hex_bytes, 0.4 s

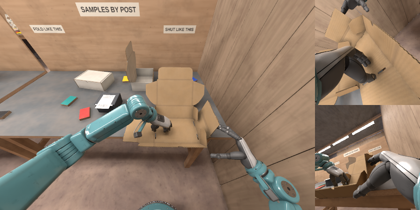R 239 412 203, -90 21 39, 22 -56 80, 96, tips 15 -12 123, 22 106 124, 4 106 125. L 13 472 294, -11 97 20, -99 -10 -10, 37, tips 15 -21 125, 21 -73 126, 4 -73 125. Base. Head 0 45. Camera 1274, 0 71 71, 100 0 0

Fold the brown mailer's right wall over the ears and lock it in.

63A7BA5BB87E8B39570038008008007F37F48068008008008008008008008008007ED800800800800800800800800800800800800800800
